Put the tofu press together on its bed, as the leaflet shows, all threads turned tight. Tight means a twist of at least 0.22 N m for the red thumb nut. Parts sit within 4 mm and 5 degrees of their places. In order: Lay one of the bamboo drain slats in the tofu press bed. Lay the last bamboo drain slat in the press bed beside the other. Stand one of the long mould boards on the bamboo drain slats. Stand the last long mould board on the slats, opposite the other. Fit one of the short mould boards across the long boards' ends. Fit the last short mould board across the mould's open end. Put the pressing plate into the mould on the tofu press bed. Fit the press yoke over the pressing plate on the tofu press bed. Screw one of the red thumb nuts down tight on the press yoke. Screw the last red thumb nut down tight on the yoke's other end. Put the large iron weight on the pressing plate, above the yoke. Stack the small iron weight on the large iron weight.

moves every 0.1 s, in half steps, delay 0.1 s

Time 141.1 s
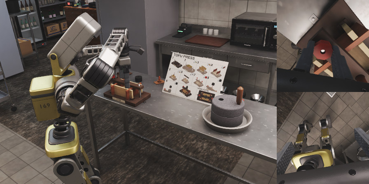C527 R479629531500600500526500403110e463587462 L444697706500600500595500468031e377637679

L502500500500604500500
L502500500500566500500
L502500500500524500500
hold
hold
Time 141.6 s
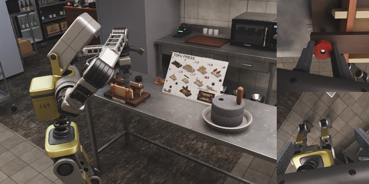C527 R479629531500600500526500403110e463587462 L443697706500600500560500420031e377637679

L502500500500494500511
L502500500500480500500
L502500500500444500500
L500500500500408500500
L498500500500392500500
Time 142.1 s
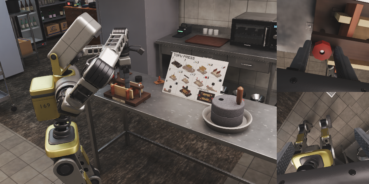C527 R479629531500600500526500403110e463587462 L444697706500600500586500449042e377637679

L500500500500388500500
L500500500500388500500
L500500500500388500500
L500500500500388500500
L500500500500388500500
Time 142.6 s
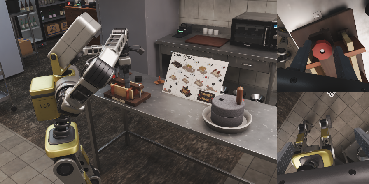C527 R479629531500600500526500403110e463587462 L444697706500600500587500549042e377637679

L500500498500388500500
L500500500500388500500
L500500500500388500500
L500500500500388500500
L500500500500390500500
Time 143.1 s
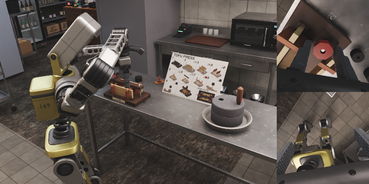C527 R479629531500600500526500403110e463587462 L444697706500600500501500600042e377637679

L500500500500390500500
L500500500500388500500
L500500500500388500500
L500502500500388500500
L500500500500388500500
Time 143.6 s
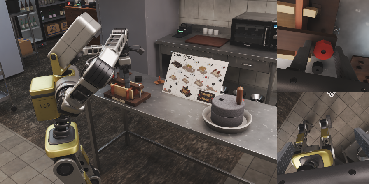C527 R479629531500600500526500403110e463587462 L444697706500600500414500551042e377637679

L500500500500388500500
L500500500500388500500
L500500500500388500500
L500500500500388500500
L500500500500388500500
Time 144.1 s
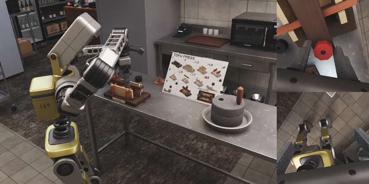C527 R479629531500600500526500403110e463587462 L444697706500600500413500451042e377637679

L500500500500388500500
L500500500500388500500
L500500500500396500500
L500500500500436500500
L500500500500478500500
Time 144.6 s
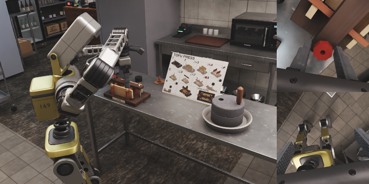C527 R479629531500600500526500403110e463587462 L444697706500600501484501401042e377637679

L500500500500496500500
hold
hold
L500500500500508500485
L500500500500520500500
